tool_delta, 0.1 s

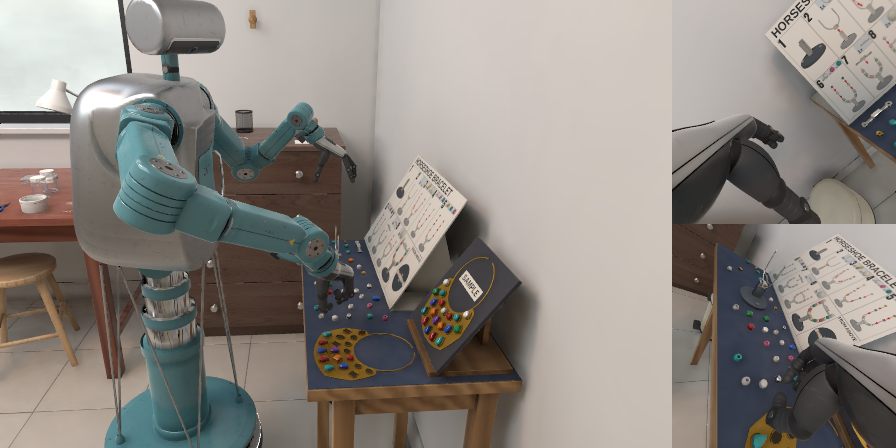R 6 539 896, 0 100 -1, 65 0 76, 7, tips 17 31 106, 18 63 108, 7 43 75. L 1 423 1495, 0 100 0, -100 0 -8, 96, tips 15 12 123, 21 -106 124, 4 -106 125. Base. Camera 581, 1 36 93, 100 -2 0

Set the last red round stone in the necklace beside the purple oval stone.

R547547503500500499501t500500500i500500500m500500500 L500500500500500500500 B500500500
